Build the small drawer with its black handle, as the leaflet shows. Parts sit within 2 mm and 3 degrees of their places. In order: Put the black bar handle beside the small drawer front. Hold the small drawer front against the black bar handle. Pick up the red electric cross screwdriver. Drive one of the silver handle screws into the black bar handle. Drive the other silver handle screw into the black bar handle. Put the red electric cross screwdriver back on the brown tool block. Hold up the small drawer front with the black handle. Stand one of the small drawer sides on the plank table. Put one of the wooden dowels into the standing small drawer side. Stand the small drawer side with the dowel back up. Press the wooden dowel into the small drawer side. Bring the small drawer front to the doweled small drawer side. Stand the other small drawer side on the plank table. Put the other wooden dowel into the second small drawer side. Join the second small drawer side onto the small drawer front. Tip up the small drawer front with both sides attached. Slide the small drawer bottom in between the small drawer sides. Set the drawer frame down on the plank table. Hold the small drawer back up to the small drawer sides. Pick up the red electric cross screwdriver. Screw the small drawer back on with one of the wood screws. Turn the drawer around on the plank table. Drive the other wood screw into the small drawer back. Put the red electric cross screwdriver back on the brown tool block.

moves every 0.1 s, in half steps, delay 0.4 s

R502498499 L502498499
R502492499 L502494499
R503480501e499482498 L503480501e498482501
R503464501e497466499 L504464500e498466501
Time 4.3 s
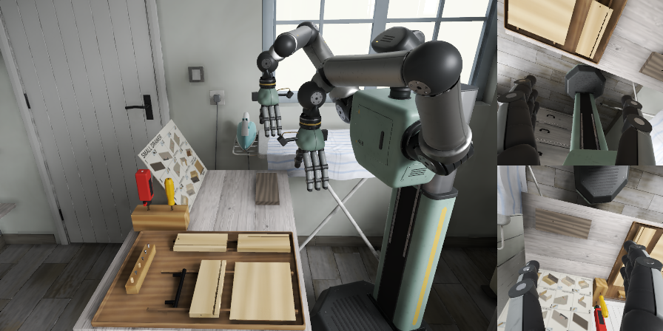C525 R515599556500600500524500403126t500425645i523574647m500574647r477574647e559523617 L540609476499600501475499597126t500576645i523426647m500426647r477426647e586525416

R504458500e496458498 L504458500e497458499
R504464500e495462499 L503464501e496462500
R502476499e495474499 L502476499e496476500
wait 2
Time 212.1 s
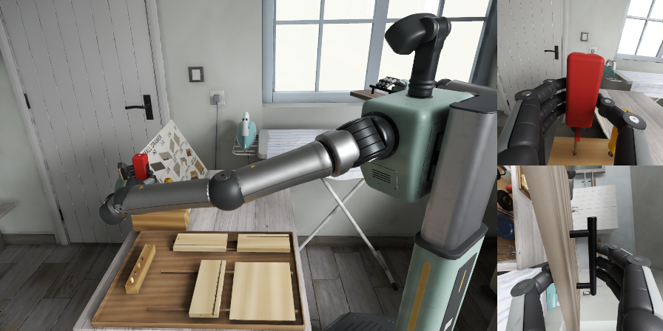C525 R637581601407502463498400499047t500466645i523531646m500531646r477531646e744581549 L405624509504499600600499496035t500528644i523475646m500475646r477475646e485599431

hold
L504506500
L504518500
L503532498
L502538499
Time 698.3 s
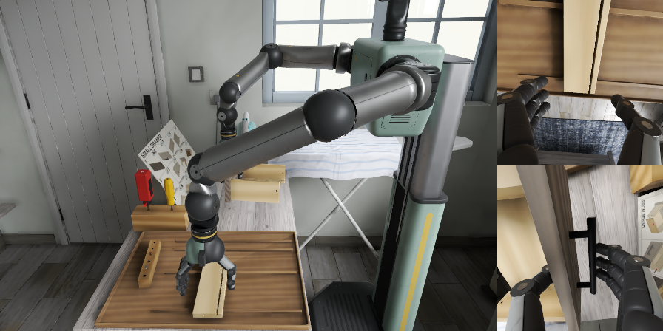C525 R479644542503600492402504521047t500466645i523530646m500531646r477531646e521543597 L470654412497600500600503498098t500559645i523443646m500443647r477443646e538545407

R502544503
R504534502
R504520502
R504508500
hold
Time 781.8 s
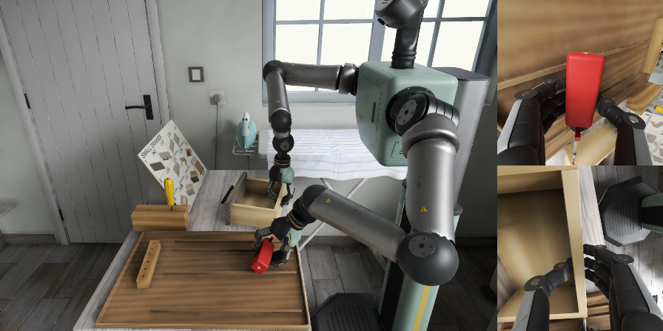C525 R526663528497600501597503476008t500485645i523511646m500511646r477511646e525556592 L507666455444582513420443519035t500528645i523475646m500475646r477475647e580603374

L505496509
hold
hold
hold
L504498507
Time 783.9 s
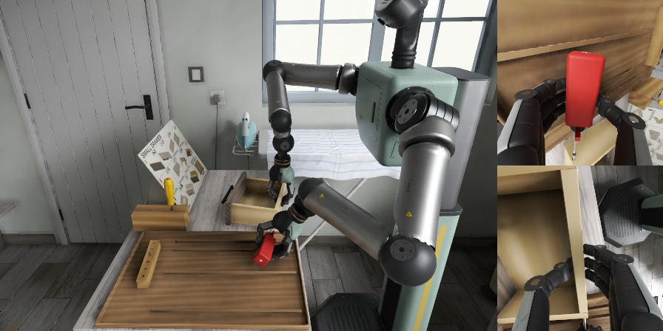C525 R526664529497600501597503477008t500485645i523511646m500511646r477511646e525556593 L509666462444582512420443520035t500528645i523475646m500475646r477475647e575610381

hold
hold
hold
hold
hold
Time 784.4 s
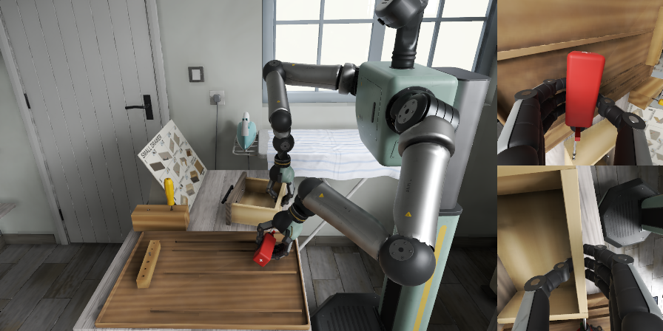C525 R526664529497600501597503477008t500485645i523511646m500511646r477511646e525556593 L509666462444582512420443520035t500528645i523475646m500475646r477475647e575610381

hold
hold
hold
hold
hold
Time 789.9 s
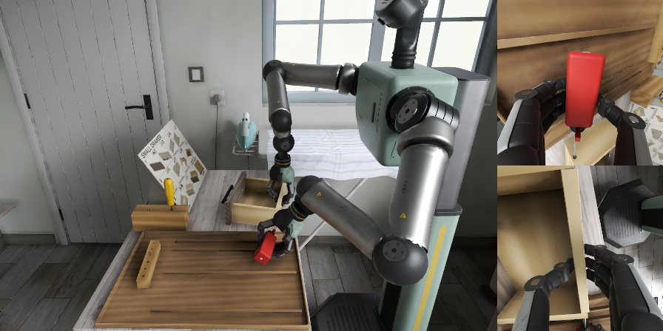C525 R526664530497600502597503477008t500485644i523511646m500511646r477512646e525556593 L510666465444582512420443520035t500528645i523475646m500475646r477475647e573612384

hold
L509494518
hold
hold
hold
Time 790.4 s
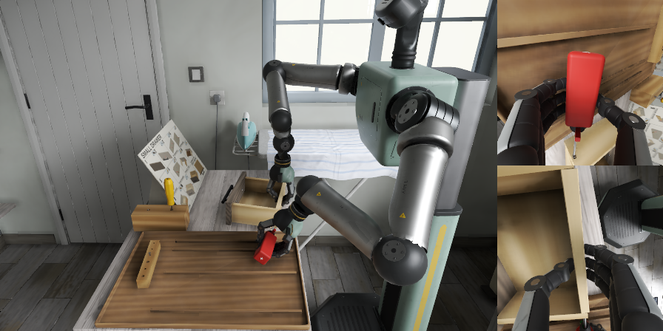C525 R526664530497600502597503477008t500485644i523511646m500511646r477512646e525556593 L510666465444582512420443520035t500528645i523475646m500475646r477475647e573612384

L506496517
hold
hold
hold
hold
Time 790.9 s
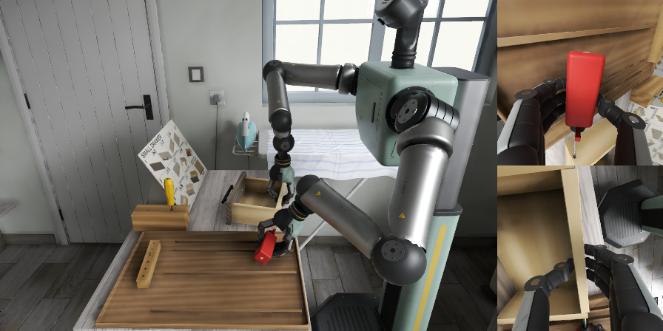C525 R526664530497600502597503477008t500485644i523511646m500511646r477512646e525556593 L510666465444582511420443520035t500528645i523475646m500475646r477475647e572613384

hold
hold
Rt500531483m500477488
hold
hold
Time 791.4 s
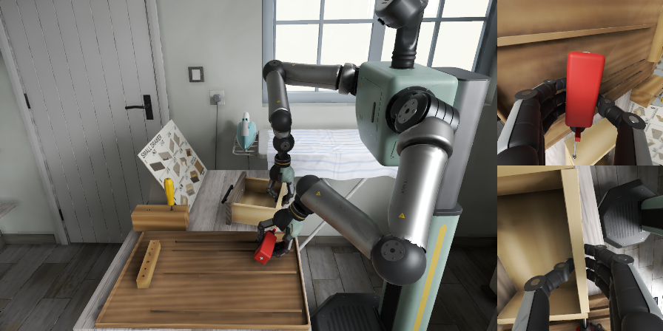C525 R526664530497600502597503477008t500485644i523511646m500511646r477512646e525556593 L510666465445582512420443520035t500528645i523475646m500475646r477475647e572613384

hold
L508496516
hold
hold
L509496518
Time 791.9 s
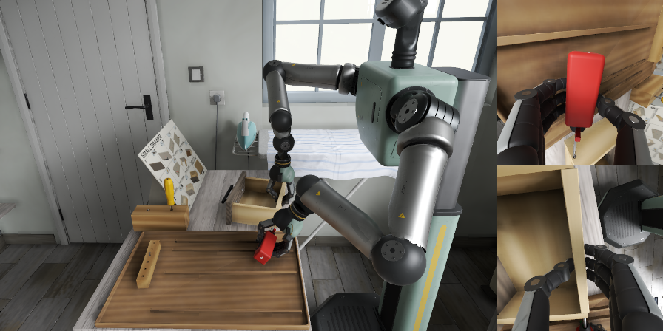C525 R526664530497600502597503477008t500485644i523511646m500511646r477512646e525556593 L510666466445582512420443520035t500528645i523475646m500475646r477475647e572613384

hold
hold
Rt500533480m500481491
L509494518
hold
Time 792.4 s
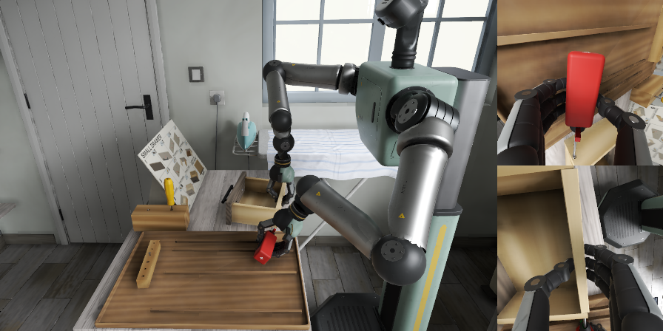C525 R526664530497600502597503477008t500485644i523511646m500511646r477512646e525556593 L510666466444582512420443520035t500528645i523475646m500475646r477475647e572613384

hold
hold
hold
L509496518
hold
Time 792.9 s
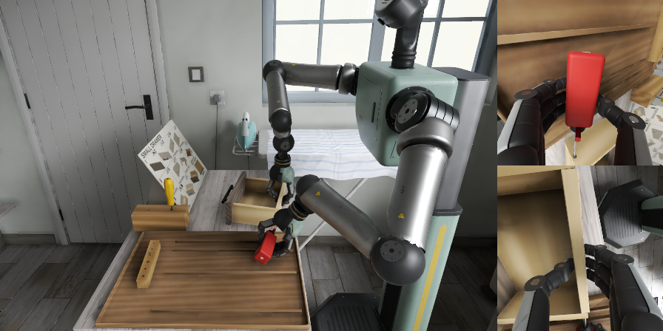C525 R526664530498600502597503477008t500486644i523512646m500512647r477512646e525556593 L510666466445582512420443520035t500528645i523475646m500475646r477475646e572613384

hold
L509494518
hold
hold
hold
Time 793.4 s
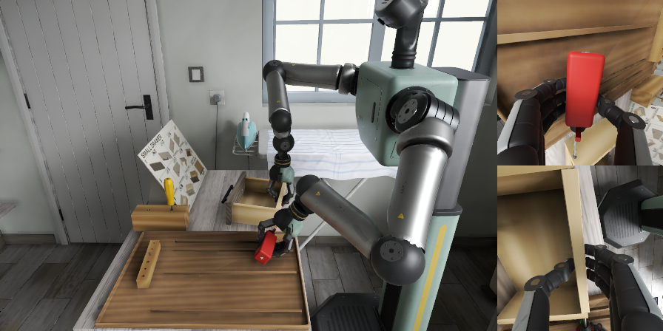C525 R526664530498600502597503477008t500486644i523512646m500512647r477512646e525556593 L510666466445582511420443520035t500528645i523475646m500475646r477475646e572613384

hold
R497496488496500498500 L507494519
R496496486496500493500e499498494
R496496486496502493500e498496497
R496496486494502494500e500498500 L509494518
R496496486494500494500
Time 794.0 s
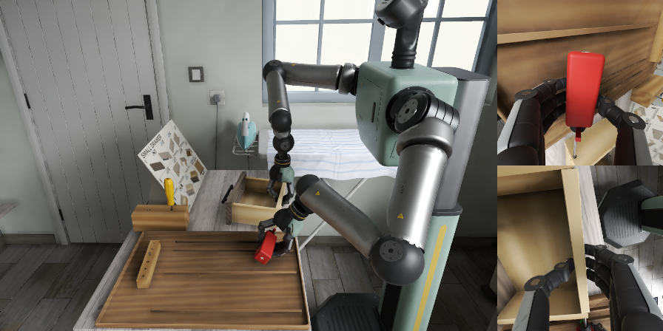C525 R526664530499600502597502477008t500486644i523512646m500512647r477512646e525556593 L510666466445583511420444520035t500528645i523475646m500475646r477475646e572613385

R496496486496500493500
hold
hold
R499498487
R499502487
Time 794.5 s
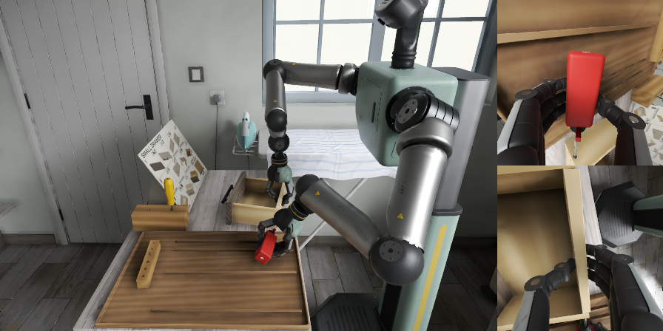C525 R526664530506600500597495476008t500486644i523512647m500512647r477513647e526556594 L510667466445583511420444520035t500528645i523475646m500475646r477475646e572613385

R499504487
R499506487
R496508486
hold
R495508487 L505494520
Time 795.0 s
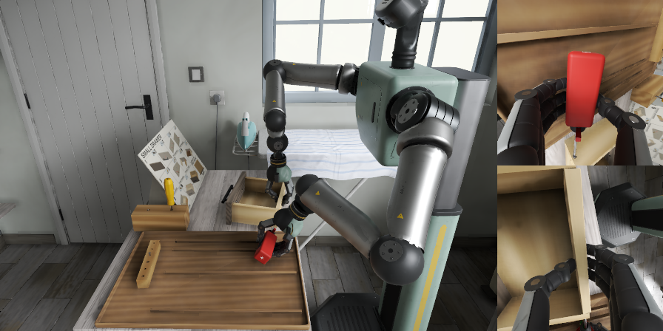C525 R526664530506600500597494477008t500487643i523512647m500512647r477513647e526556594 L510666466445583511420444520035t500528645i523475646m500475646r477475646e572613385

hold
R493508488
R491508489 L505494520
L502494520
R490508487
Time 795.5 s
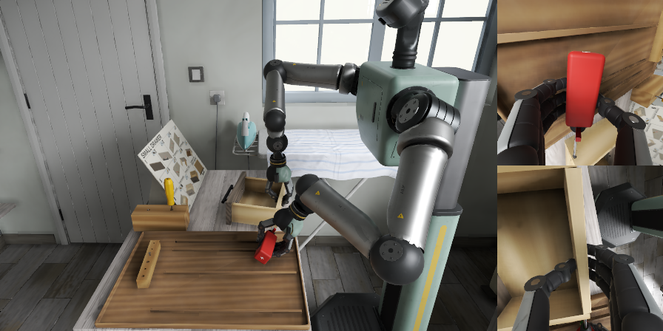C525 R526664530506600500597494477008t500487643i523513647m500513647r477514647e526556594 L510666466445583511420444520035t500528645i523475646m500475646r477475646e571614385

hold
R491508489
hold
hold
R492508491 L506494517
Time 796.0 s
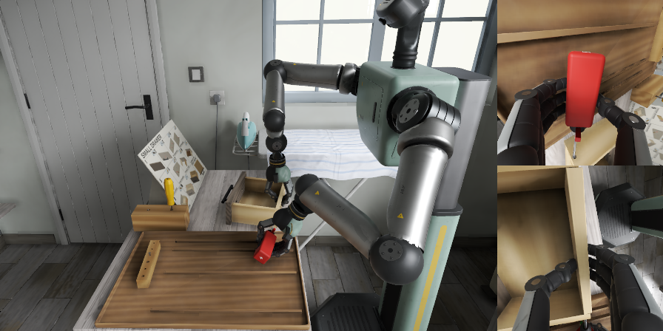C525 R525664530507600500597493477008t500488643i523514647m500514647r477514647e526556594 L510666466445583511420444520035t500528645i523475646m500475646r477475646e571614385

L505494516
R493508492 L504494514
R492508495 L504496511
R493508497 L503496510
R495508499 L502496508
R497508499 L503496505
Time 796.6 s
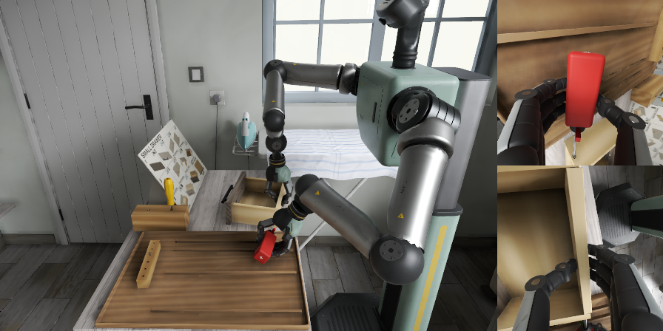C525 R525664531507600500597493477008t500488643i523514647m500514647r477514647e526556595 L510666466445583512420444520035t500528645i523475646m500475646r477475646e572613385

R498508501 L504496502
L503496501
L500496500
R498508501 L500496496
hold
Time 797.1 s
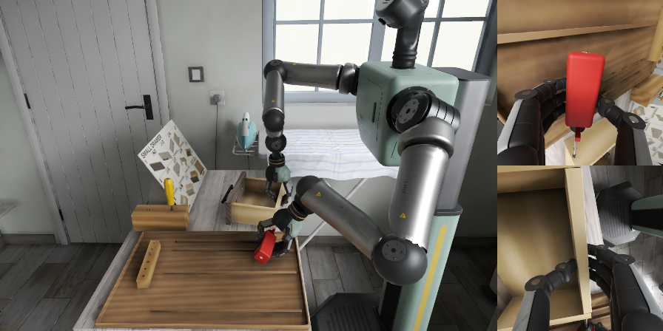C525 R525664531507600499597493477008t500488643i523514647m500514647r477514647e526556595 L510666466445582513420443520035t500528645i523475646m500475646r477475647e573612384

L500498496
hold
hold
hold
R501504502
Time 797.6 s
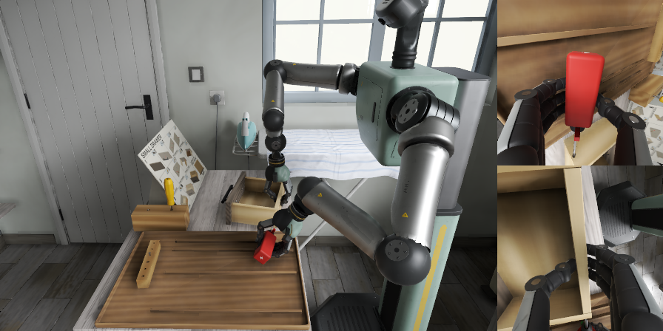C525 R525664531506600499597493477008t500488643i523513646m500514647r477514647e526556595 L509666465444582513420443519035t500528645i523475646m500475646r477474647e574612382

R501502502
R500500500
R503498501
hold
hold
R503496501
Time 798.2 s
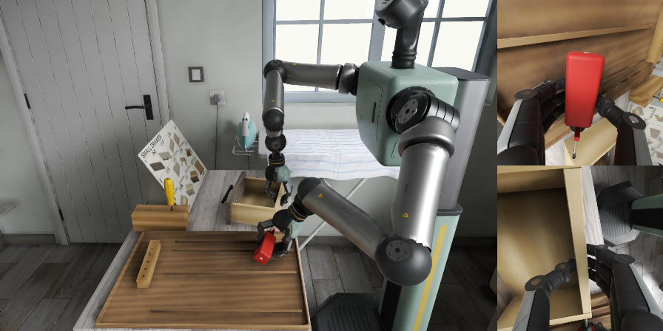C525 R525664531507600499597493477008t500488643i523513646m500514647r477514647e526556595 L509666465444582513420443519035t500528645i523475646m500475646r477474647e574612382

hold
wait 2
R503502501
R503506501
R501508502
R501510502
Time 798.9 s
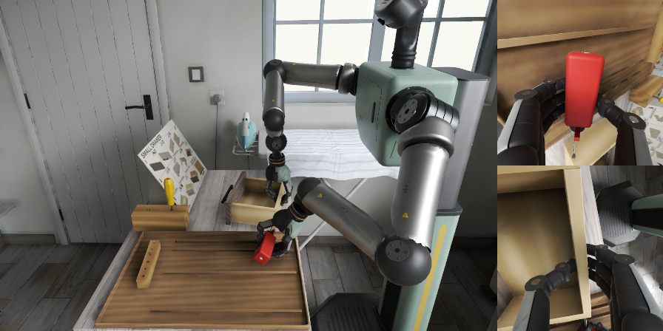C525 R525664531506600499597494476008t500488643i523513646m500514647r477514647e526556595 L509666465444582513420443519035t500528645i523475646m500475646r477474647e574611382

R501512502
hold
R499512503
R498512501
R498512501
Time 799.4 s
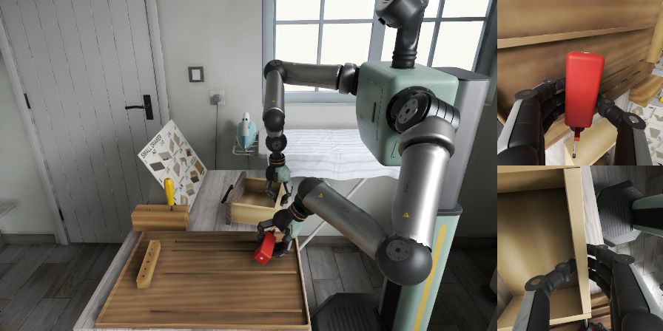C525 R525664531506600499597494476008t500488643i523513646m500513647r477514647e526557595 L509666465444582513420443519035t500528645i523475646m500475646r477474647e574611382

R498512501 Lm500520493r500521492
hold
R499512503
hold
hold
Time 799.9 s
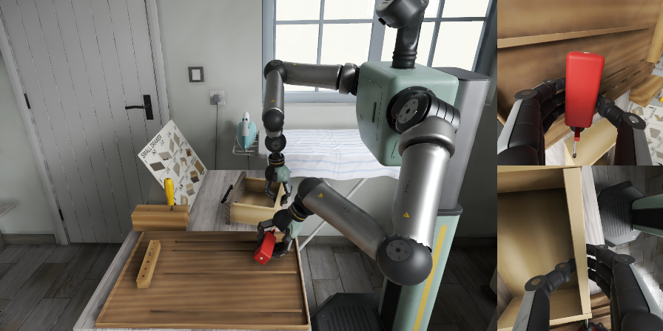C525 R524664531506600499597494477008t500488643i523513646m500513647r477514647e526557595 L509666465444582513420443519035t500528645i523475646m500475646r477474647e574611382

L499498498
L498498497
L498498497
hold
hold
L501496502
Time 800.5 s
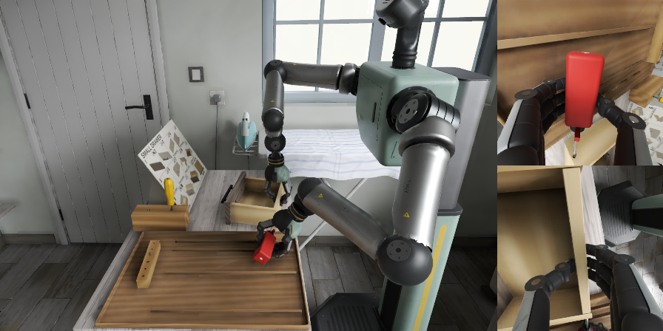C525 R524664531506600499597493477008t500488643i523513646m500513647r477514647e526557596 L509666464444582513420443519035t500528645i523475646m500475646r477474646e574611382

hold
hold
hold
hold
hold
L499500503
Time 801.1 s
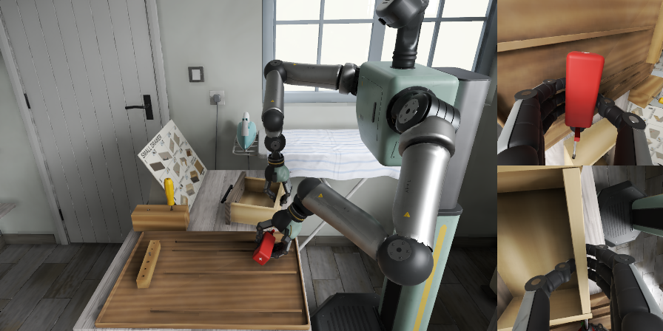C525 R524664531506600499597493477008t500488643i523513646m500513647r477514647e526557596 L509666464444582513420443519035t500528645i523475646m500475646r477474646e574611382

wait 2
L502496499
hold
L503498501
L504498502
L505498504
L504498507
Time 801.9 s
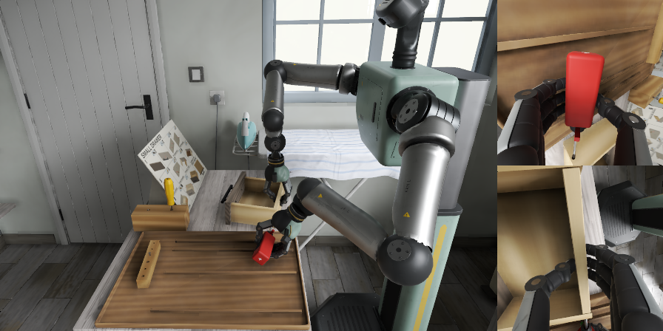C525 R524664531506600499597493477008t500488643i523513646m500513647r477514647e526557596 L509666464444582513420443519035t500528645i523475646m500475646r477474646e574611382

L502498508
L501498506
R500512500 L501498506
R499512498 L502498508
R498512497 L503498510
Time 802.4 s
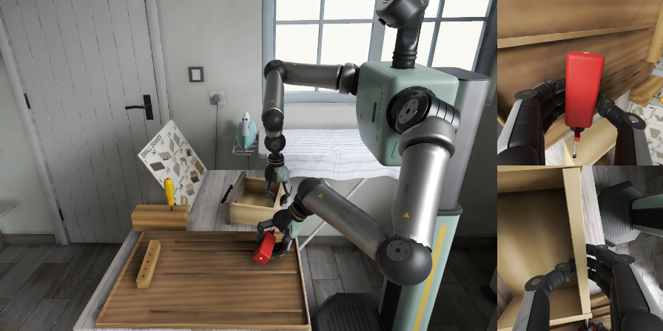C525 R524664531506600499597493477008t500488643i523513646m500513647r477514647e526557596 L509666465444582513420443519035t500528645i523475646m500475646r477474646e573612383

R499512494 L504498511
R498512492 L504496514
R497512490 L505496516
R494512490 L506496517
hold
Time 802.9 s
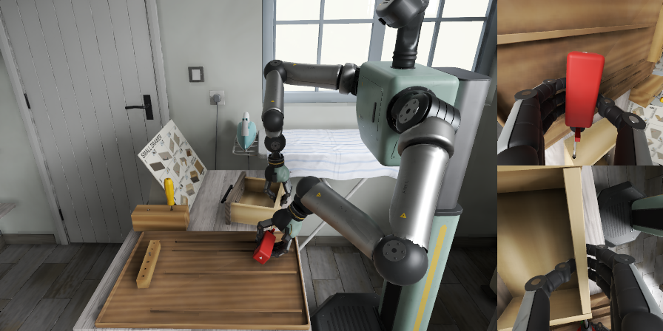C525 R524664531507600499597493477008t500488643i523513646m500513647r477514647e526557595 L509666466444582512420443519035t500528645i523475646m500475646r477474646e572613384

Lt500464483r500520494
hold
hold
L507494519
hold
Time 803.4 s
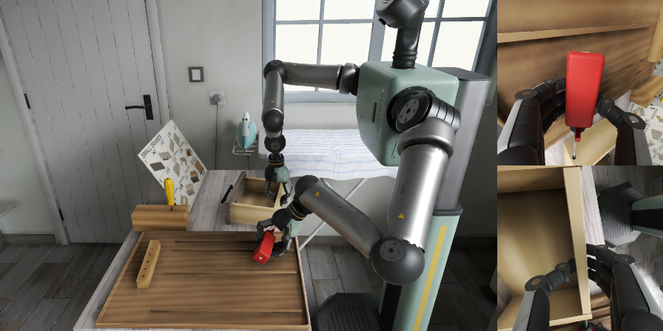C525 R524664531507600500597493477008t500488643i523513646m500514647r477514646e526557595 L509667466444582511420443520035t500528645i523475646m500475646r477474646e572613385

hold
L507496519
hold
hold
L507494519
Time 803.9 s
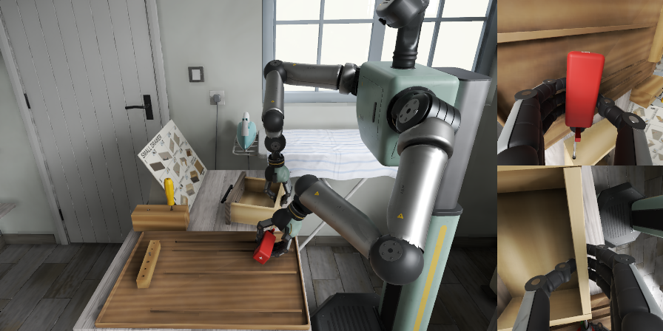C525 R524664531507600500597494477008t500488643i523513646m500514647r477514646e526557594 L509667466444582511420443519035t500528645i523475646m500475646r477474646e571614385

hold
hold
hold
hold
hold
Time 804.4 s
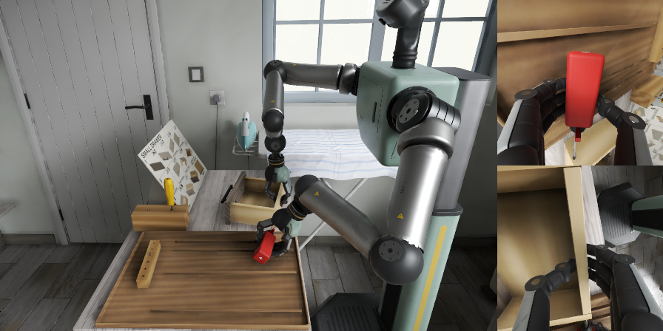C525 R524664531507600500597494477008t500488643i523513646m500514647r477514646e526557595 L509667466445582511420443519035t500528645i523475646m500475646r477474646e571614385

hold
hold
hold
hold
hold
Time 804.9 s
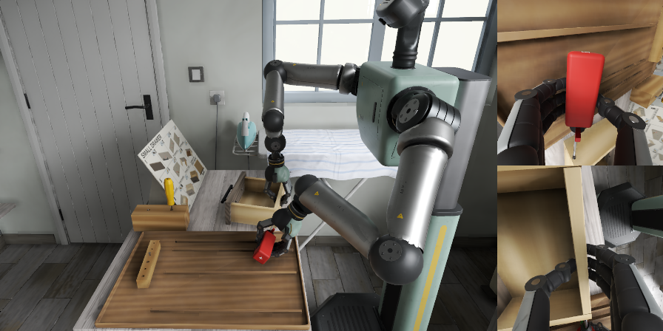C525 R524664531507600500597494477008t500488643i523513646m500514647r477514646e526557595 L509667466445582511420443519035t500528645i523475646m500475646r477474646e571614385

hold
hold
hold
hold
hold
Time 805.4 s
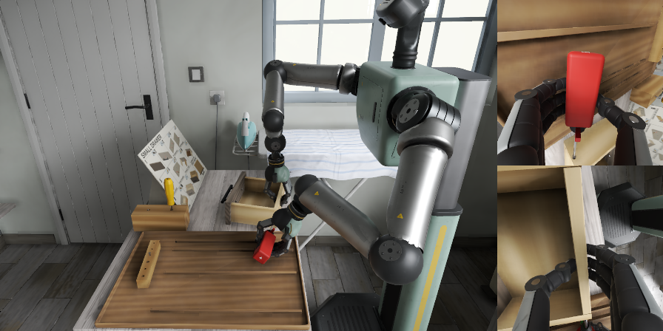C525 R524664531507600500597494477008t500488643i523513646m500514647r477514646e526557595 L509667466445582511420443519035t500528645i523475646m500475646r477474646e571614385

hold
hold
hold
hold
hold
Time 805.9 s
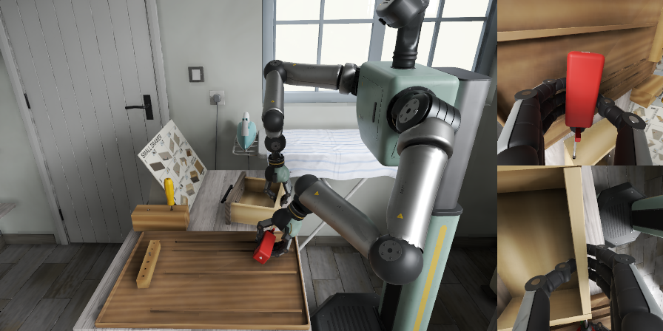C525 R524664531507600500597494477008t500488643i523513646m500514647r477514646e526557594 L509667466445582511420443519035t500528645i523475646m500475646r477474646e571614386

hold
hold
hold
hold
hold
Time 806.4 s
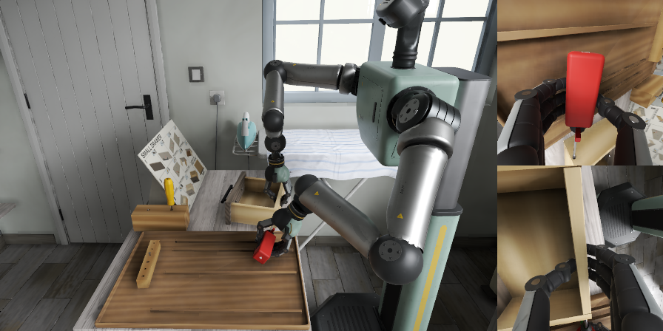C525 R524664531507600500597494477008t500488643i523513646m500514647r477514646e526557594 L509667466445582511420443519035t500528645i523475646m500475646r477474646e571614386

hold
hold
L507496519
hold
hold
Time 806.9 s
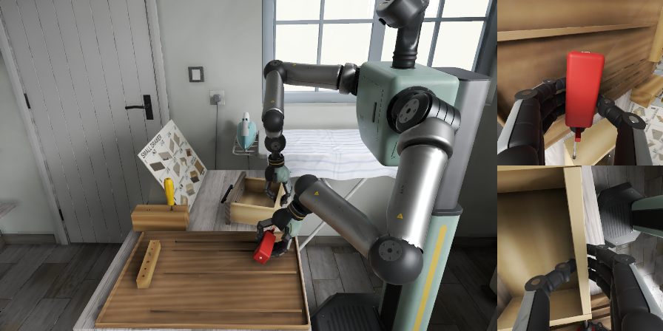C525 R524664531507600500597494477008t500488643i523513646m500514647r477514647e526557594 L509667466445582511420443519035t500528645i523475646m500475646r477474646e571614386

L507494519
hold
hold
hold
hold
